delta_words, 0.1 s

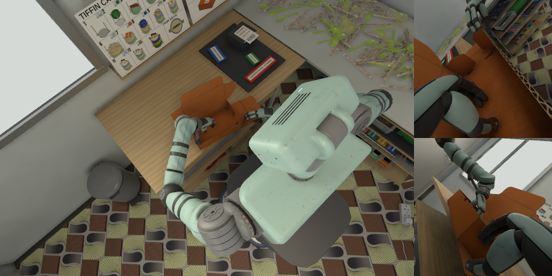R 129 966 448, -57 82 1, -82 -57 2, 35, tips 12 15 104, 18 63 105, 4 63 105. L -83 989 419, 1 100 1, -76 1 -65, 29, tips 12 -21 104, 17 -64 105, 4 -61 105. Base. Camera 1764, -8 93 35, 100 9 0

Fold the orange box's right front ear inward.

R left 31 up 2 away 13 ccw 3 tipright 2 open 1t500500500i499500500m500501500 L left 2 down 10 near 2 tipaway 0 open 4t500504501i500502500m500498500 B500500500
